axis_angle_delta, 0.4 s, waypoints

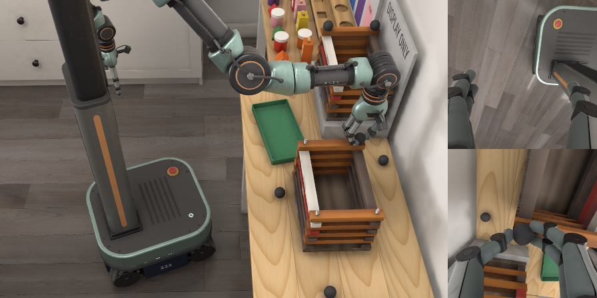R 526 -498 981, -1 0 -100, -100 9 1, 21, tips 0 -20 145, 12 18 146, -12 18 147. L 0 300 678, 0 0 -100, 0 -100 0, 126, tips 0 75 145, 12 -74 147, -12 -74 147. Base. Camera -159 -1225 2044, 24 59 -77, 93 -36 1

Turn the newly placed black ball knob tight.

right position: 0.0 0.1 -0.1; rotation: 0.02 -1.00 0.00 0.1; gripper: 3.2; thumb: 0.0 -0.6 0.0; index: 0.0 0.6 0.0; middle: 0.0 0.6 0.0
left position: 0.0 0.0 0.0; rotation: -0.57 -0.82 0.03 0.1
base: 0.0 0.0 0.0
